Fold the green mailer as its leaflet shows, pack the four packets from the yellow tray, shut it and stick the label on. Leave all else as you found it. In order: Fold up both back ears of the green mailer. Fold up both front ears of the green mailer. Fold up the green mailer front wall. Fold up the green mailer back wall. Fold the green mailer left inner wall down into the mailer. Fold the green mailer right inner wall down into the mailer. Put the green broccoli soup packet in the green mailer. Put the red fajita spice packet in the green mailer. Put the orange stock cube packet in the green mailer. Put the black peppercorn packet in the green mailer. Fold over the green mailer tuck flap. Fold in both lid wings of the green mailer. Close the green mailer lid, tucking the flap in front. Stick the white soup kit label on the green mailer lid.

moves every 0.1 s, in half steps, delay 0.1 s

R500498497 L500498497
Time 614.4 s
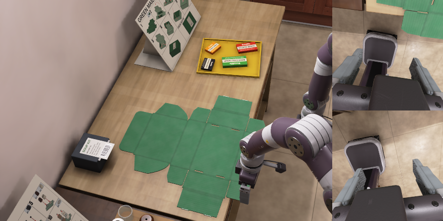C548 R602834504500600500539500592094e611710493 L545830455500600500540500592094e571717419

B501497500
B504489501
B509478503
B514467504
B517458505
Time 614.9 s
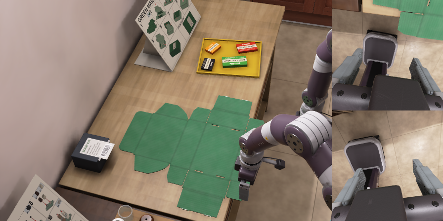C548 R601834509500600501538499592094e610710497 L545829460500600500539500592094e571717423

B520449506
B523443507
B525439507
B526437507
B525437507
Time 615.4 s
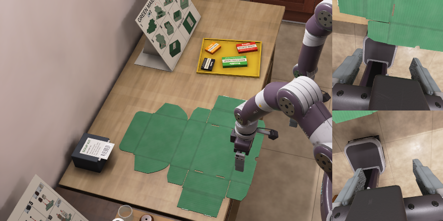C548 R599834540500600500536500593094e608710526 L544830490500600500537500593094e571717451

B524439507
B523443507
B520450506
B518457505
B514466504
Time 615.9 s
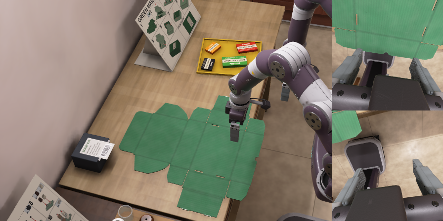C548 R596835572500600500534500594094e606710558 L543830520500600499535501594094e570717482

B509476503
B504488501
hold
hold
hold
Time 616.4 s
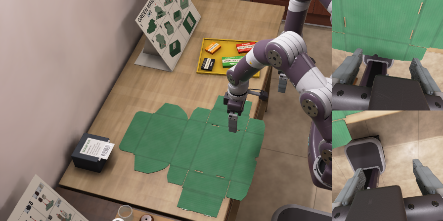C548 R596834580500600500533500594094e605709569 L542830528500600499534501594094e570717493

hold
hold
hold
hold
hold
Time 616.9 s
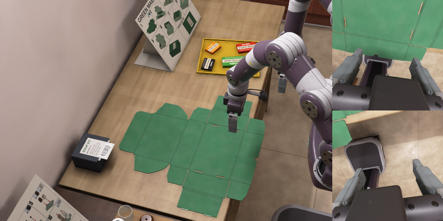C548 R595835580500600500534500594094e605710569 L542830528500600499534501594094e570717493

hold
hold
R502500499 L502500499
R502510499e500512500 L502510499e500512500
R501524497e500526500 L501524497e500526500
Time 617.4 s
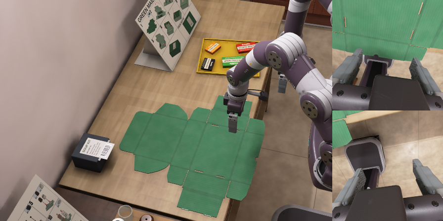C548 R596835580500600500534500594094e605710569 L542830528500600499534501594094e570717493

R501532497e501534497 L501532497e500534500
R501526497e502528499 L501526497e500528500
Le500516500
hold
hold
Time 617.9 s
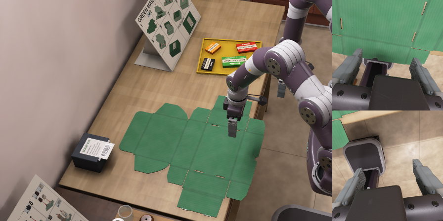C548 R595841580500600500534500594094e605716569 L542836528500600499534501594094e570724493

hold
hold
R465498494500500500460 L478502481502500499460
R428498492498500501460 L451504463503500501460
R393500487498500501463 L426508446503500501460
R375500484496500501500 L413510437504500499485
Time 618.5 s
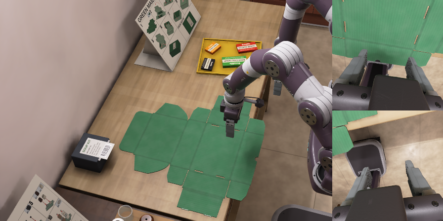C548 R589841580500600500534500594054e601717567 L537836525500600500534500594061e567724491

R366500486 L405510433
R364500487495500503500 L403508432504498499500
R367498484 L405508433
R365498484496500505500 L404508431503500501500
R366500486495498503500 L404508431503500501500
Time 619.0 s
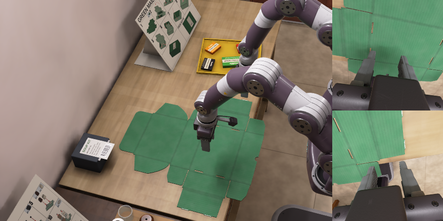C548 R555841577500600497534503594045e586725562 L513839508502600504533496594046e552729480

R366502486 L405512433504500499500
R368510489497500502500 L407524439
R376522493496500505500 L415536448503500501500
R415542501 L440548468
R457554507 L468550488
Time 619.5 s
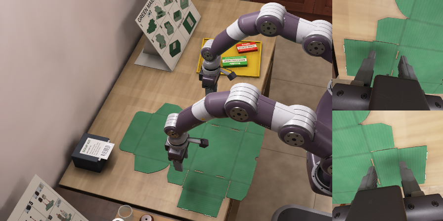C548 R520843574499600493533507594045e571742559 L489845491504600507533492594046e538742469

R486540507 L489532498
hold
L503498501
hold
hold
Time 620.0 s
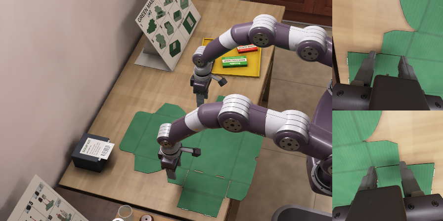C548 R514851576497600493533508594045e567752560 L484852490503600507533492594046e535750469

hold
hold
L503496501
hold
hold
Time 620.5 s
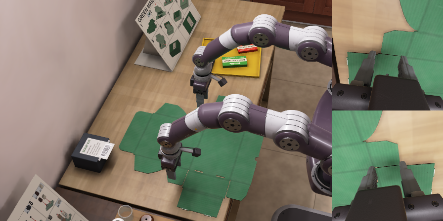C548 R514851576497600493533508594045e567752560 L484852490503600507533492594046e535750469

hold
R504518502 L503518501
R503538505 L501540502
R506556508 L502560503
R506558508500502500500 L501564504
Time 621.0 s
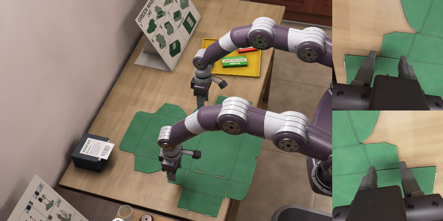C548 R514856577497600493533508594045e566755561 L484858490503600507533492594046e534753469

R507550507 L502556503
R504536507 L501542502
R504524502500500500500 L500526500
R504516499 L502516499
R502508499
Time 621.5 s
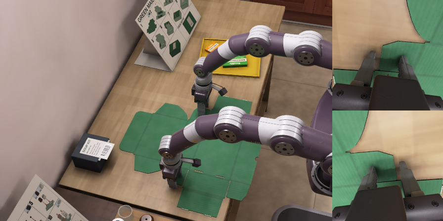C548 R515867578498600493534508594045e565765562 L484870491503600507533492594046e532764470

L502506499
L502506499500500500500
hold
hold
R500504493 L506504506
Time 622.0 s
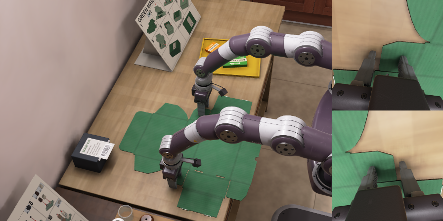C548 R515867578497600494534507594045e565766562 L484870491502600507533493594046e532765471

R497502488 L508502512
R496500483 L510500515
R498500482 L510500515
R497500485 L509500513
R498500487 L507500510
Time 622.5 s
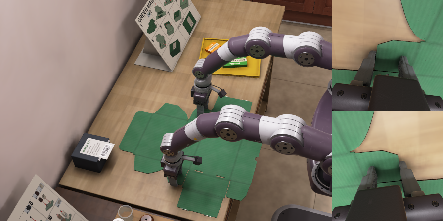C548 R514867576498600494534507594046e565765561 L485870493502600506533493594047e533764472

R499496488 L507496510
R499492488 L506492508
R499482488 L506482508
R498474487 L507474510
R496468483 L509468513
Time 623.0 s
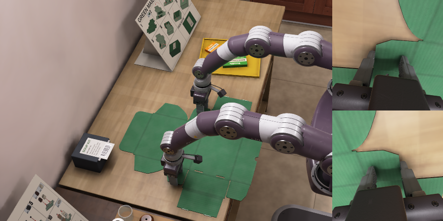C548 R514865576498600494534506594048e565764560 L485868494502600506533494594049e533763472

R497466481 L511466517
R493466476 L512466521
R493468471 L513468527
R489470464 L516468535
R486472457 L518472541
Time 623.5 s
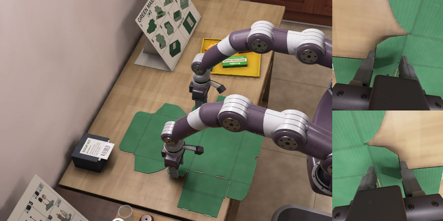C548 R512855572498600495534506594047e565757558 L487858497501600505533494594048e535756474

R483478449491500504500 L521478551509500496500
R480484441484500505500 L523484557516500495500
R480494437478498507500 L525496560521500491500
R480506437476498507500 L525508560524500489500
R481522438474500508500 L524522558524500489500
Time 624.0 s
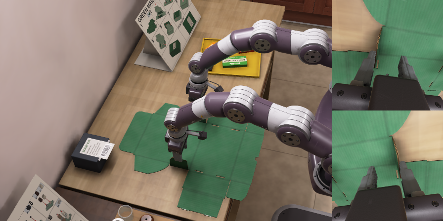C548 R508847560494599486533515593045e565752553 L491850510504599514533485593046e538751478

R482536444476500507500 L521536551522500490500
R489552457483500504500 L518552541517500493500
R490558471489500502500 L511558531
R495540482 L508540519
R504534488 L509534506503500501500
